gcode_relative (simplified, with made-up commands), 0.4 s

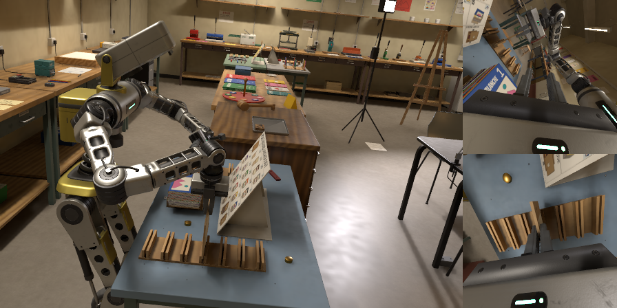R 441 -290 142, -1 18 -98, 100 1 0, 4. L 359 19 214, -5 -100 1, -58 4 81, 30. Base. Camera 511 -1387 742, -1 94 -35, 99 5 10

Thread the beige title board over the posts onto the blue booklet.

T1 G91 G1 X-17.3 Y91.5 Z81.5 A15.4 B24.5 C-7.8 S0.5
T2 G91 G1 X0.0 Y-4.3 Z0.1
